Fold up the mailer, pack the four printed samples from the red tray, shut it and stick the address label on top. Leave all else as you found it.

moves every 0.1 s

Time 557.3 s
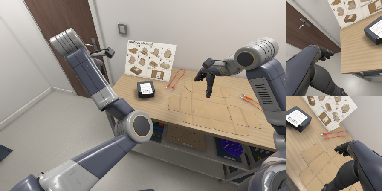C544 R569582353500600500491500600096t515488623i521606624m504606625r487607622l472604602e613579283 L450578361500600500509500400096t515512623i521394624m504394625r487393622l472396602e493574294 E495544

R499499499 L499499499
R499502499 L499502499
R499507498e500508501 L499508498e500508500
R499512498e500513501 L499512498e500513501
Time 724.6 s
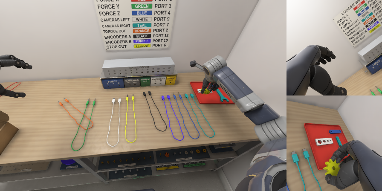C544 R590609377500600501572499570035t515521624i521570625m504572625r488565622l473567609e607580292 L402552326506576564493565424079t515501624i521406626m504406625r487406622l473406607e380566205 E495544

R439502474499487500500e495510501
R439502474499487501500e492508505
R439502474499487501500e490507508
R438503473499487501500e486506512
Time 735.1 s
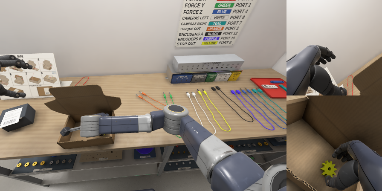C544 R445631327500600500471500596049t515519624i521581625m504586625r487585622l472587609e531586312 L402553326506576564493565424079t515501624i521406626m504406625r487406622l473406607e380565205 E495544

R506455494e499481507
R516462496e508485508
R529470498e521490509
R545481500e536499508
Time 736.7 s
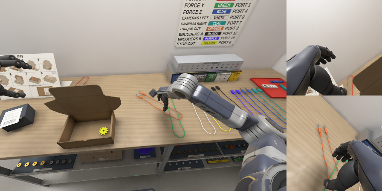C544 R526610351499600500480500598060t515509624i521584625m504585625r488585622l472587609e601586296 L402552326506576564493565424079t515501624i521406626m504406625r487406622l473406607e380566205 E495544

R555497537501504499500e517496484
R555497537501504499500e513495488
R555497536500505500500e510495491
R555497536500505500500e506494496
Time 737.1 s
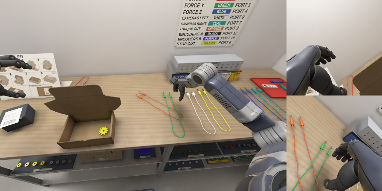C544 R553608370500600499488501599060t515509624i521584625m504585625r488585622l472587609e607584290 L402552326506576564493565424079t515501624i521406626m504406625r487406622l473406607e380566205 E495544

R555497537501504500500e503493500
R555497537501504500500e501490504
R555497536501505500500e498488509
R554497536501505500500e495486513
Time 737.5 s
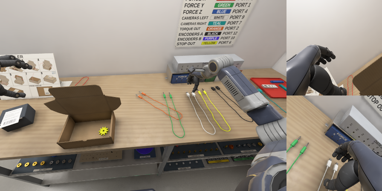C544 R577607387499600499494501600060t515509624i521584625m504585625r488585622l472587609e608579292 L402552326505576564493565424079t515501624i521406626m504406625r487406622l473406607e380566205 E495544

R553497536501505499500e491484517
R549497533501504499500e487484520
R544497531501503500500e483481523
R532498523501503500500
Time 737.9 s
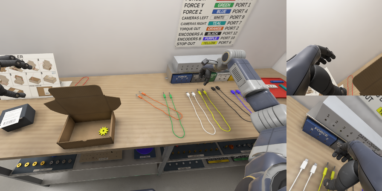C544 R599606402499600499500501600060t515509624i521584625m504585625r488585622l472587609e602571300 L402552326505576564493565424079t515501624i521406626m504406625r487406622l473406607e380566205 E495544

R514498510
hold
hold
hold
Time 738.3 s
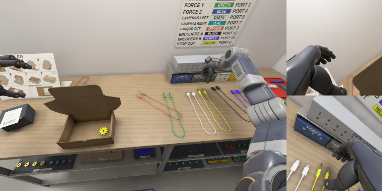C544 R603606405499600500502500600060t515509624i521584625m504585625r488585622l472587609e601569302 L402552325505576564493565424079t515501624i521406626m504406625r487406622l473406607e380566205 E495544

R500500499
hold
B500496500
B501490500
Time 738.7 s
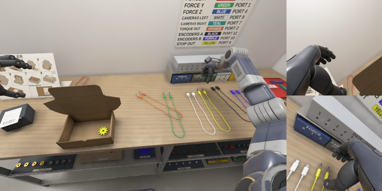C544 R603606405500600500502500600060t515509624i521584625m504585625r488585622l472587609e601569302 L402553326506576564493565424079t515501624i521406626m504406625r487406622l473406607e380566205 E495544

B501483500
R504501499500500500500 B501476500
B501468500
B502462500
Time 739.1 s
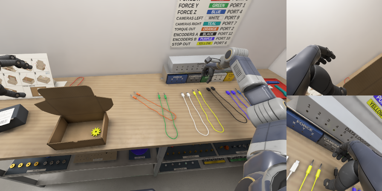C544 R604606405500600500502500600060t515509624i521584625m504585625r488585622l472587609e599569302 L402553326506576564493565424079t515501624i521406626m504406625r487406622l473406607e378566205 E495544

B503457499
B503451499
B503446500
R501500499 B503442500
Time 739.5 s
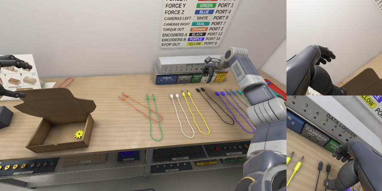C544 R603606405500600500502500600060t515509624i521584625m504585625r488585622l472587609e598569302 L402553326506576564493565424079t515501624i521406626m504406625r487406622l473406607e377566205 E495544

B503439500
B503436499
B503433499
B503432500
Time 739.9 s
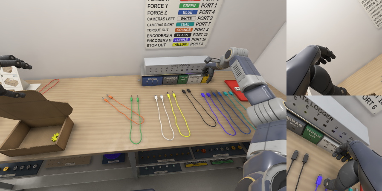C544 R603606405500600500502500600060t515509624i521584625m504585625r488585622l472587609e601569302 L402552326506576564493565424079t515501624i521406626m504406625r487406622l473406607e380566205 E495544

B504431500
B504431499
B503432499
B503433500
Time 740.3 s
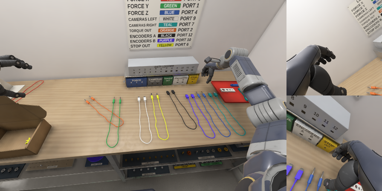C544 R603606405500600500502500600060t515509624i521584625m504585625r488585622l472587609e597569302 L402552325505576564493564424079t515501624i521406626m504406625r487406622l473406607e376566204 E495544

B504435500
B504439500
B503443500
B502447500
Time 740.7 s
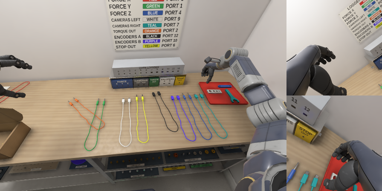C544 R603606405500600500502500600060t515509624i521584625m504585625r488585622l472587609e600569302 L402552325505576564493564424079t515501624i521406626m504406625r487406622l473406607e379566205 E495544

B502451499
B502457499
B502463500
B502469500
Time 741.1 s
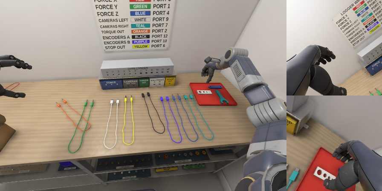C544 R603606405500600500502500600060t515509624i521584625m504585625r488585622l472587609e598569302 L401552325505576564493565424079t515501624i521406626m504406625r487406622l473406607e377566205 E495544

B502476500
B501483500
B500490500
hold
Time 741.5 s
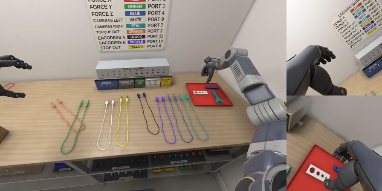C544 R603606405500600500502500600060t515509624i521584625m504585625r488585622l472587609e600569302 L401552325505576564493564424079t515501624i521406626m504406625r487406622l473406607e379566205 E495544

hold
hold
hold
hold
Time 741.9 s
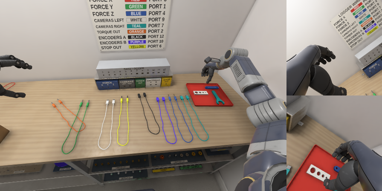C544 R603606405500600500502500600060t515509624i521584625m504585625r488585622l472587609e601569302 L402552326506576564493565424079t515501624i521406626m504406625r487406622l473406607e380566205 E495544

hold
hold
hold
R502518500500500496500t500502500i500498500m500498500r500499500l500498500
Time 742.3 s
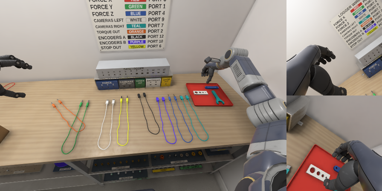C544 R603607405501600500502500600060t515509624i521584625m504585625r488585622l472587609e601569302 L402552326505576564493565424079t515501624i521406626m504406625r487406622l473406607e380566205 E495544

R505536502500500492500t500503500m500499500r500496500l500497500
R506544502500499490500t500508500i500496500m500498500
R506543502500499490500t500502500i500499500r500498500
R504539501500500491500t500507500i500496500m500497500
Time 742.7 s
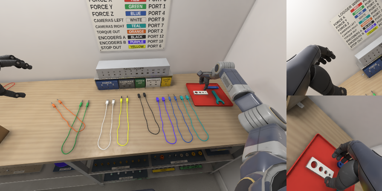C544 R606626406515599500501500600052t515514624i521581625m504583625r488582622l472584609e598577302 L402552326505576564493564424079t515501624i521406626m504406625r487406622l473406607e380566205 E495544

R503532501500500493500t500498500i501500500m500498500
R503525500500500496500
R501519499t500496500i500501500
R501515499501500499500
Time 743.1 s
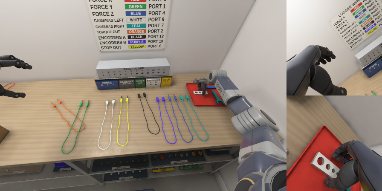C544 R608637407520598500501500600053t515513624i521581625m504581625r488582622l472584609e595581303 L402552325505576564493565424079t515501624i521406626m504406625r487406622l473406607e380566205 E495544

R500513499e498502501
R500507499
R500501498
R500501498
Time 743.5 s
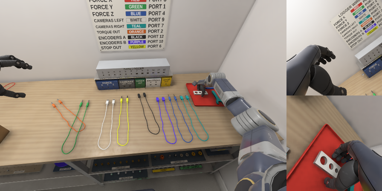C544 R608639407521598501501499600053t515513624i521581625m504581625r488582622l472584609e595582303 L402552326506576564493565424079t515501624i521406626m504406625r487406622l473406607e380566205 E495544

hold
Rt500504500i500496500m500496500r500496500l500496500
Rt500512500i500488500m500488500r500488500l500488500
Rt500512500m500488500r500488500l500488500
R501501498499500500500t500511500i500488500m500488500r500488500l500488500
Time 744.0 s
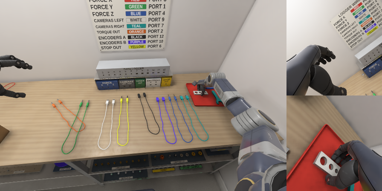C544 R608639407521598501501499600035t515522624i521573625m504571625r488572622l472574609e595582303 L402553326506576564493565424079t515501624i521406626m504406625r487406622l473406607e380566205 E495544

R501501498t500510500i500488500m500490500r500489500l500490500
Rt500502499i500500499m500500499r500497500l500497500
Rt500508498i500499499m500500499
Rt501514496i500497498m500499498
